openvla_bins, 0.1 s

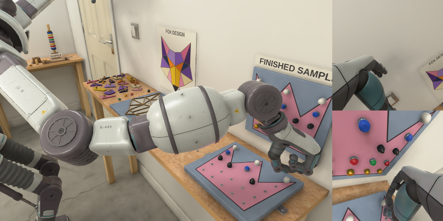R 334 171 636, 2 89 45, 98 8 -20, 0, tips 24 49 133, 28 66 135, 9 55 83. L -284 -560 1114, 33 73 59, -82 53 -20, 119, tips 22 14 152, 30 -130 154, 6 -130 154. Base. Camera 1346, -3 -89 -46

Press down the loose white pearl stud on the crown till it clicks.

128 133 130 128 128 128 0 128 128 128 128 128 128 128 128 128 128 128 128 128 128 128 255 128 128 128 128 128 128 128 128 128 128 128 128
